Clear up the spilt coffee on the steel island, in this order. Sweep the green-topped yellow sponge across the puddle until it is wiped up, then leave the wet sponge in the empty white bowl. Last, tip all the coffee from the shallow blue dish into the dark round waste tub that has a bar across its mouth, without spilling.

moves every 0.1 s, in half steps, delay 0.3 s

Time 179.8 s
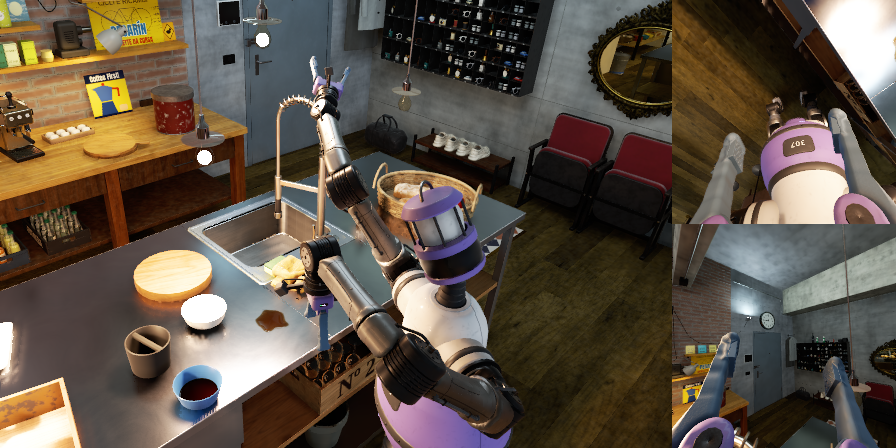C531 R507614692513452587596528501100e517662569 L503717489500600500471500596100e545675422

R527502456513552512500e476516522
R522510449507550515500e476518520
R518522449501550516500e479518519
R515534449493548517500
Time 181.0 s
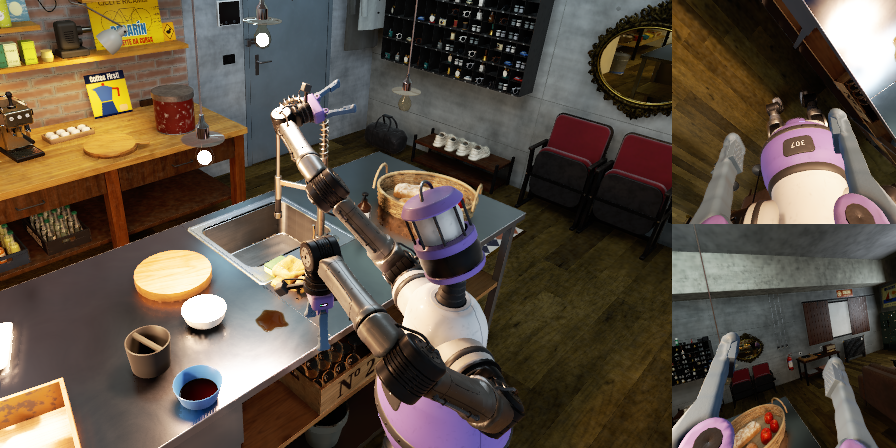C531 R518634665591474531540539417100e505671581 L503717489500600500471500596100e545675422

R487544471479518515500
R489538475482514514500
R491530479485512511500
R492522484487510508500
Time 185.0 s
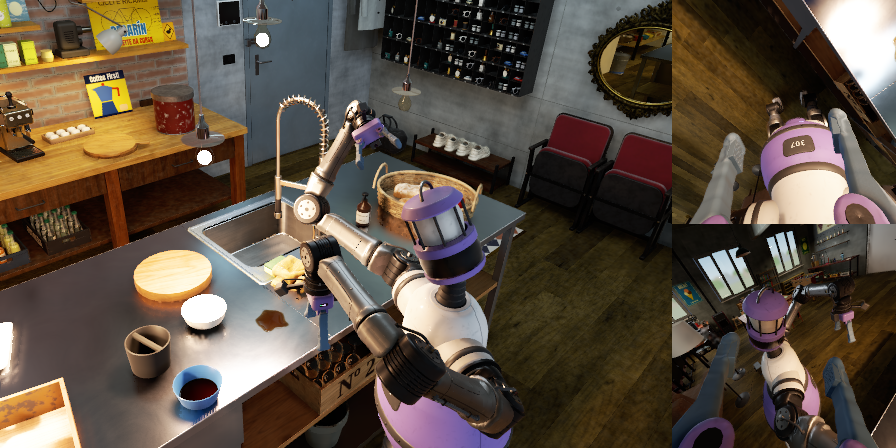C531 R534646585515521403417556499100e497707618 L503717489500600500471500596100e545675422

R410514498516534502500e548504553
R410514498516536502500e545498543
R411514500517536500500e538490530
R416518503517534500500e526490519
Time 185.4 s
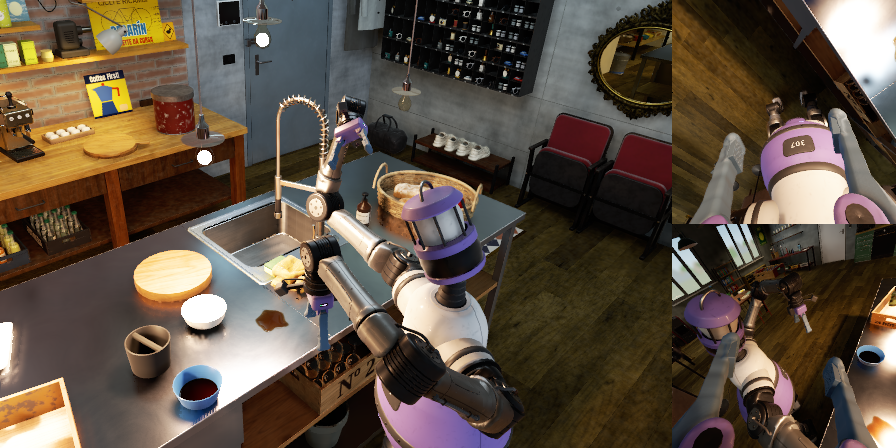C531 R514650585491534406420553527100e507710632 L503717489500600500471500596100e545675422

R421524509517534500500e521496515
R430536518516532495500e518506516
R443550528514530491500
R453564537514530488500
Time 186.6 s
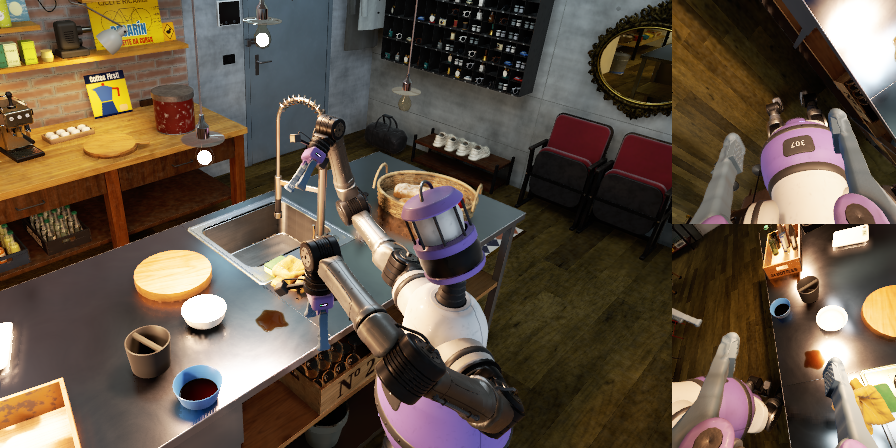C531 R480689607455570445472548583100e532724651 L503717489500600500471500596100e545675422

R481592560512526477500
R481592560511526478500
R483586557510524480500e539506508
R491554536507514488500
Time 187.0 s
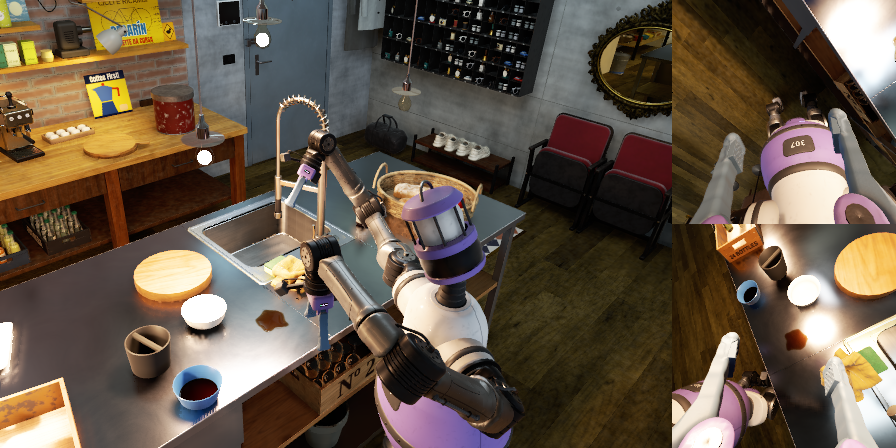C531 R475709620459582460498543590100e546727655 L503717489500600500471500596100e544675422

hold
R500500500
hold
R498506503501502498500
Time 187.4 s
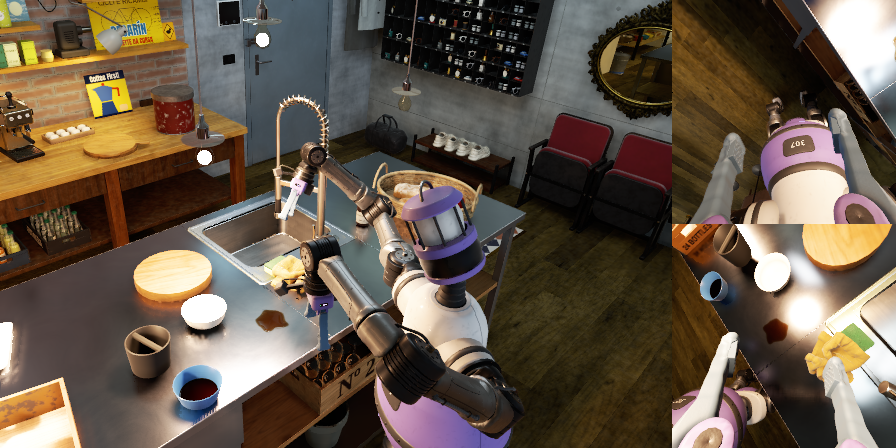C531 R473722629463587468512539592100e551728656 L503717489500600500471500596100e545675422

R491540526504512491500
R485576548509520481500
R481592560508524479500
R481594563511526478500
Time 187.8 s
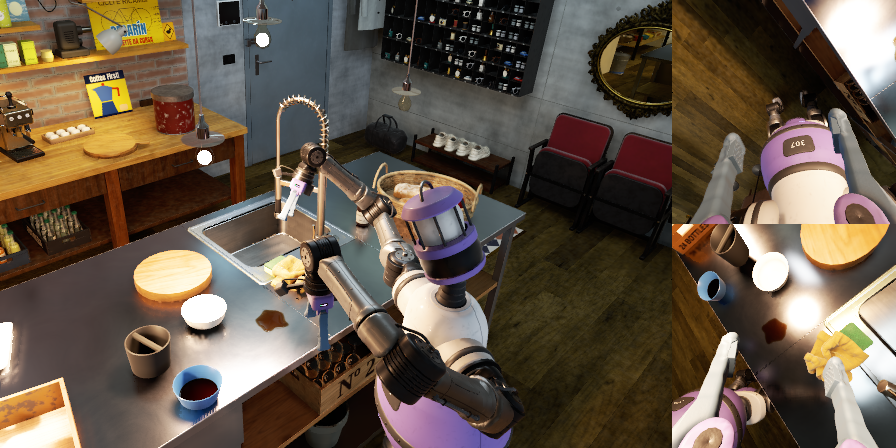C531 R472725631465589471517536592100e552728656 L503717489500600500471500596100e545675422

R482592561511526478500
R482590559511526478500
R482592559511526478500
R484592560511526478500
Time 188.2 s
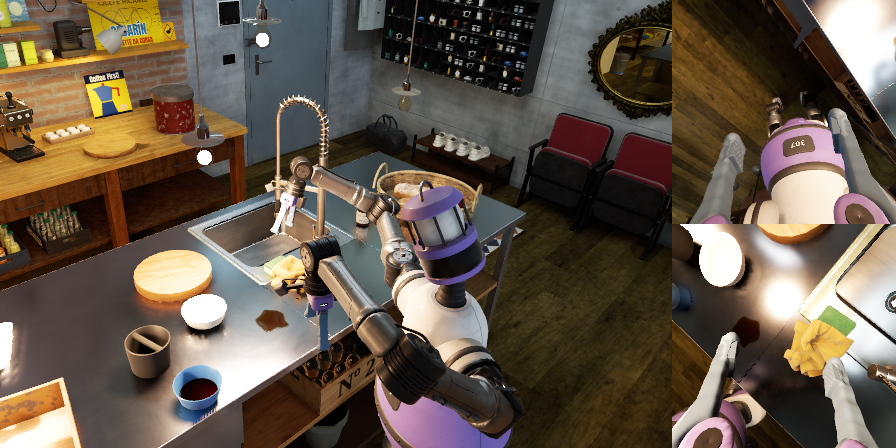C531 R468746644476596483539525589100e554726656 L503717489500600500471500596100e545675422

R483586557511524481500
R485576551510522483500
R488562541508518486500
R490548530508514489500
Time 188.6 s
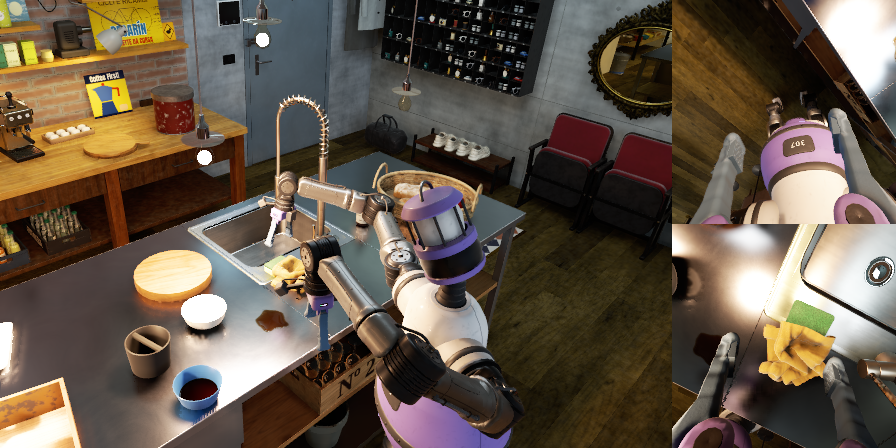C531 R465766657490599494558511581100e549726656 L503717489500600500471500596100e545675422

R495532521506508492500
R496518512502504497500
R498508506501502498500
R499502502
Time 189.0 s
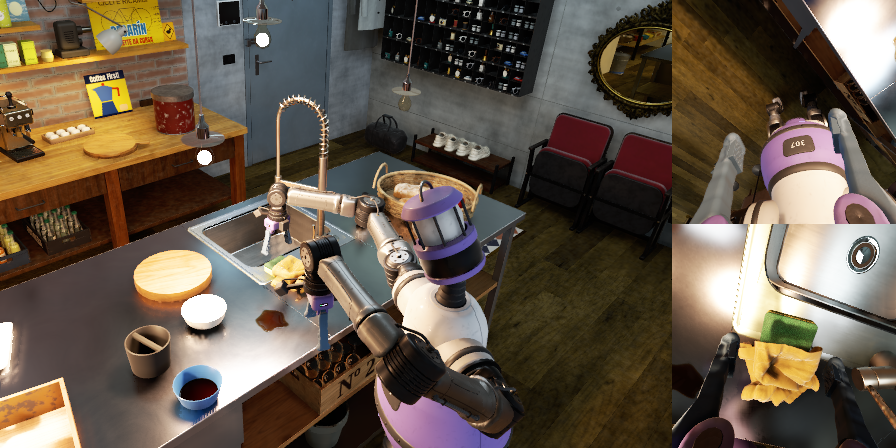C531 R463777664500600499567501574100e542727654 L503717489500600500471500596100e545675422

hold
hold
R496512502
R494526505
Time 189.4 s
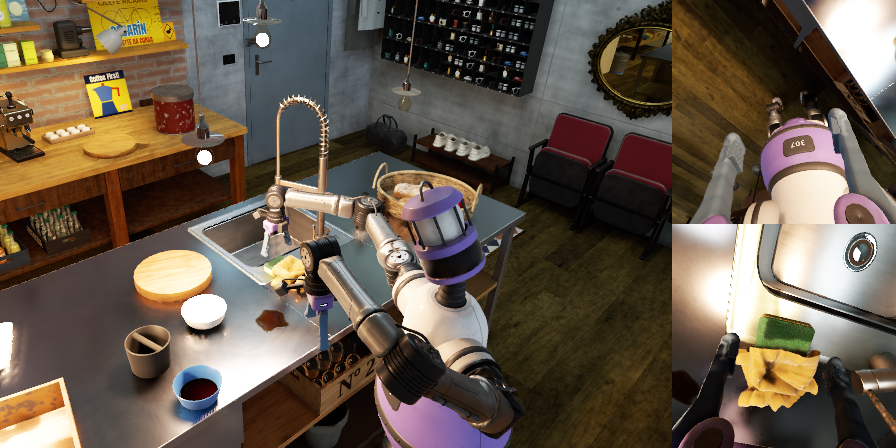C531 R462778665501600500568500573100e541728654 L503717489500600500471500596100e545675422

R493546510500496500500
R495562511
R498560506
R502550501
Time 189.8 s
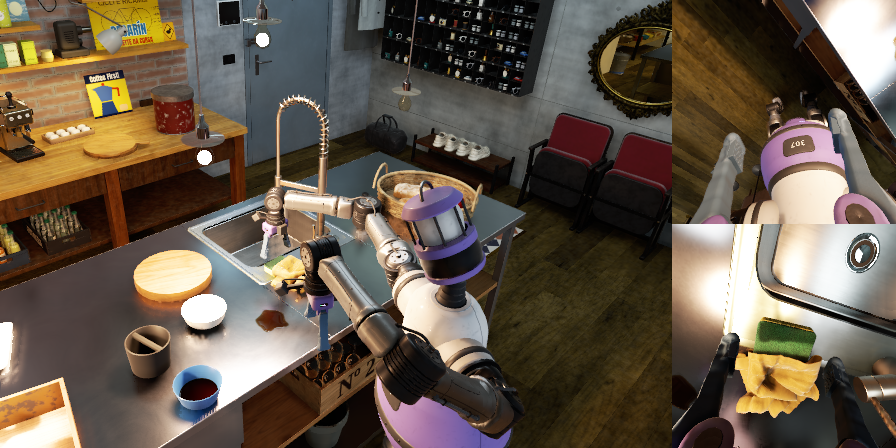C531 R461784666500600500567500574100e540728654 L503717489500600500471500596100e545675422

R504534498
R502518497
hold
hold
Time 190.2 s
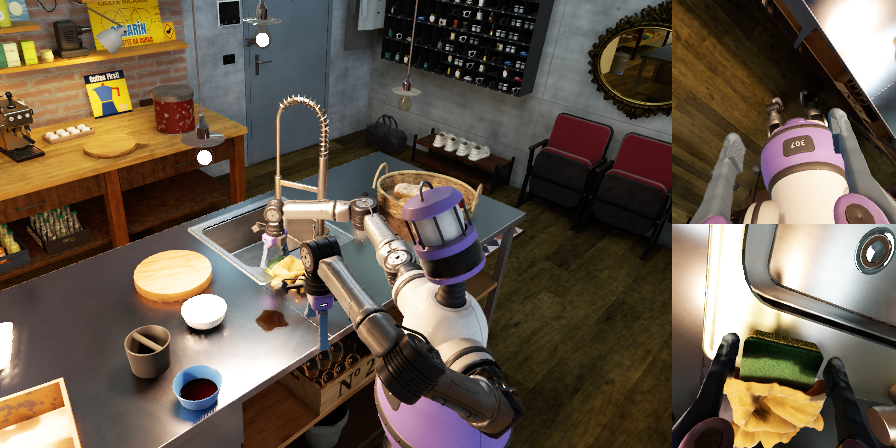C531 R461795667500600500566500575100e539729654 L503717489500600500471500596100e545675422

R500500500
hold
R500500500500498500473
hold
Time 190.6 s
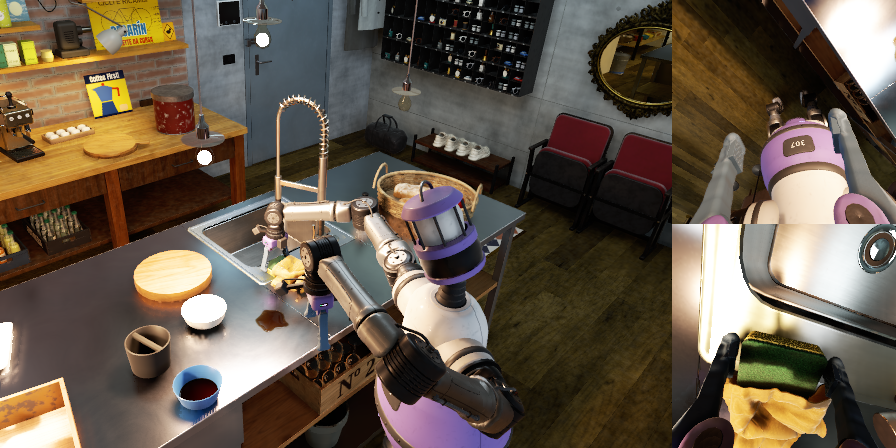C531 R461795667500600500567500575100e539729654 L503717489500600500471500596100e545675422

hold
hold
R499502502
R494500505
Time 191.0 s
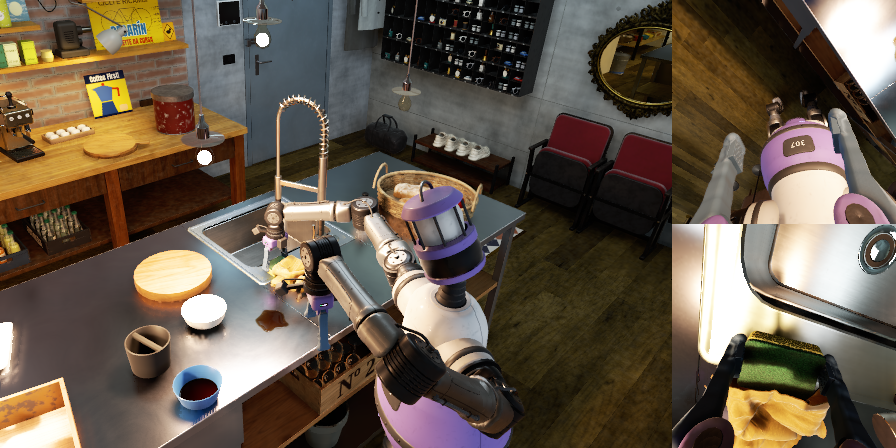C531 R461795667500600500566500575074e539729654 L503717489500600500471500596100e545675422

R489496509
R481484516
R475470521
R478450514
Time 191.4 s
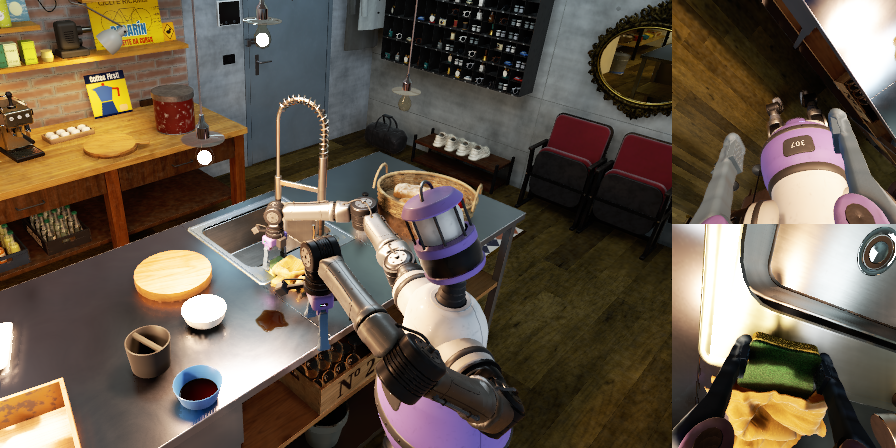C531 R460795668500600500566500575074e538729653 L503717489500600500471500596100e545675422

R484438498502502501500
R492450467
R497470436
R500486416
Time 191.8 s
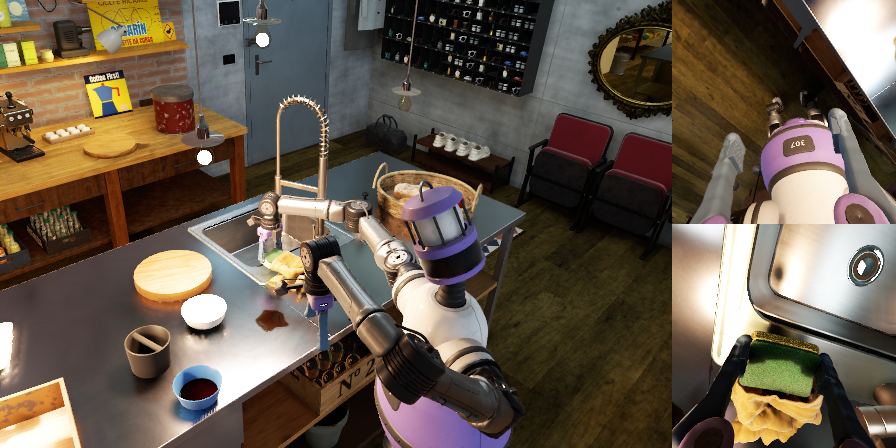C531 R455785670500600500566500575074e534730652 L503717489500600500471500596100e545675422

R502498402498502499500
R503502398
R503500398
R503502398
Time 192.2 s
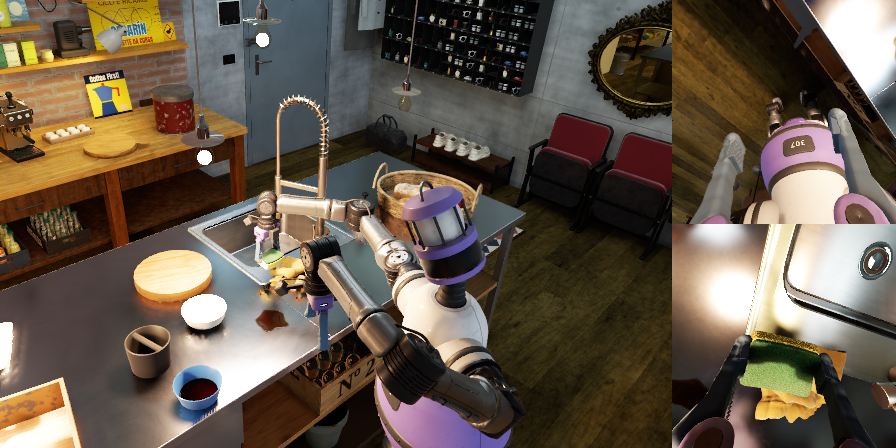C531 R455781653500600500567500574074e535729652 L503717489500600500471500596100e544675422

R503508401
R502520405
R502532412500502500500
R502542420
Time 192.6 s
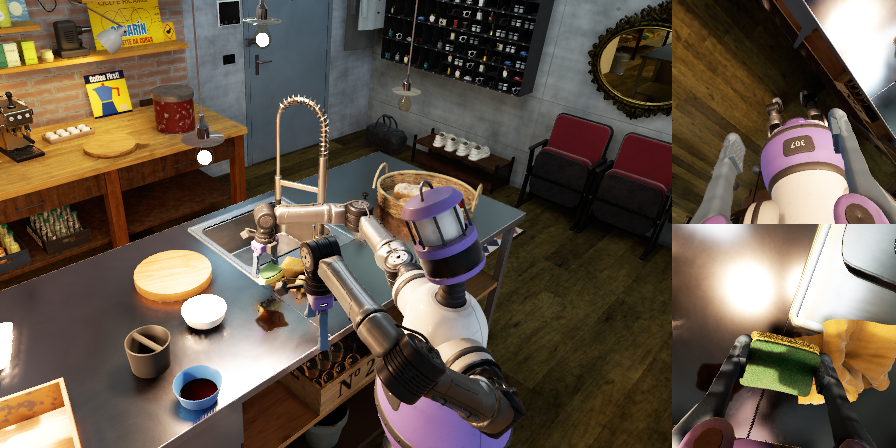C531 R456782630500600500567500574074e533730651 L503717489500600500471500596100e544675422

R502546430e474506488 Le499500502
R502536447
R499520467
R502512484
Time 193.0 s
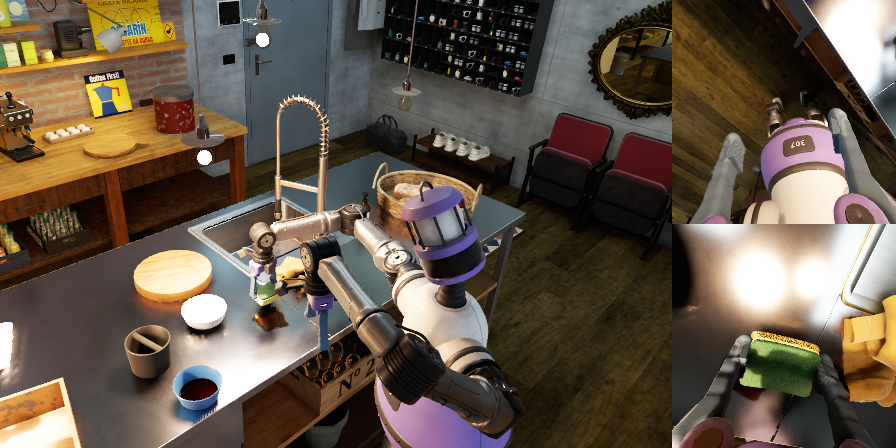C531 R456790613500600501568499574074e527733649 L503717489500600500471500596100e544675422

hold
hold
hold
R500506500
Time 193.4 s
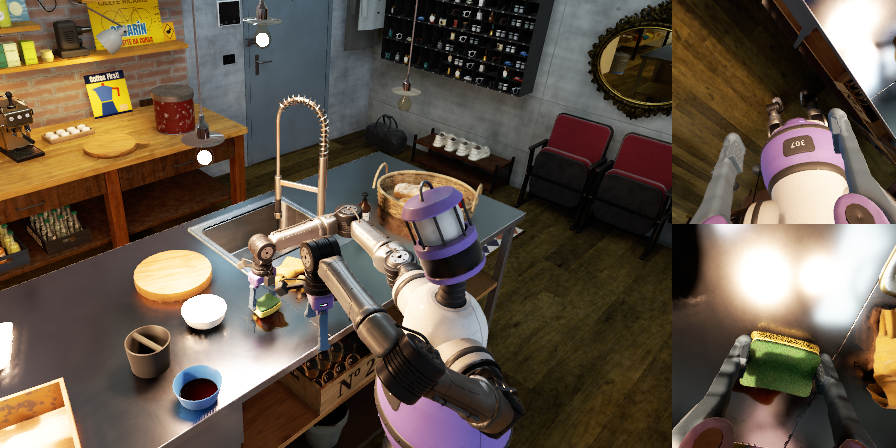C531 R456793608500600501568500574074e525733648 L503717489500600500471500596100e544675422

R501512498
R509514491
R520514483
R534510470
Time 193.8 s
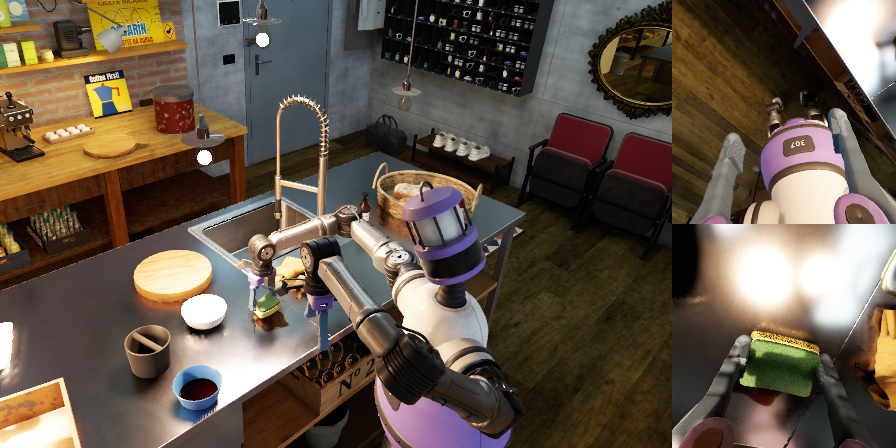C531 R456794608500600500568500573074e526733648 L503717489500600500471500596100e544675422

R544506460
R547504455
R547502455
R546502454498500499500
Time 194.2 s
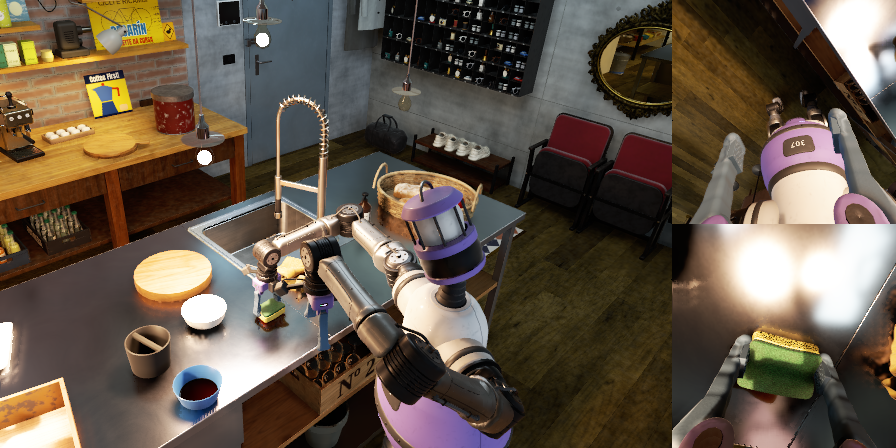C531 R463796602499600501568500574074e527733649 L503717489500600500471500596100e544675422

R539502454
R514502453
R490502456
R469502468
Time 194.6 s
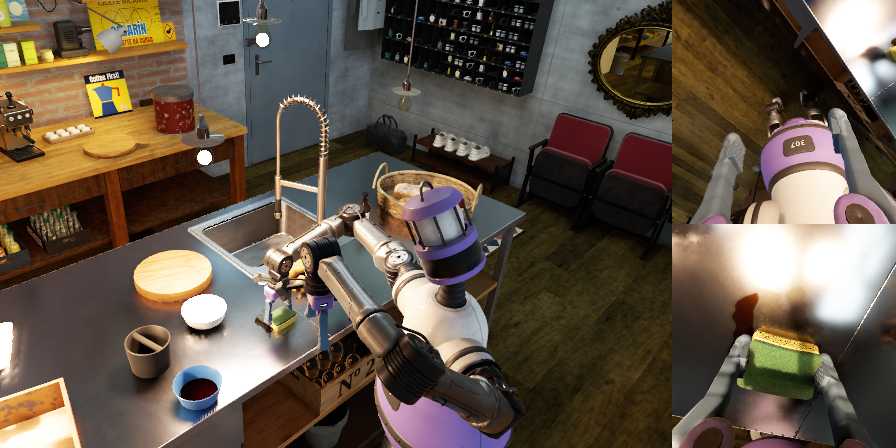C531 R472796592499600500568500573074e528733649 L503717489500600500471500596100e544675422

R457502484
R453502510
R450502531
R449502542
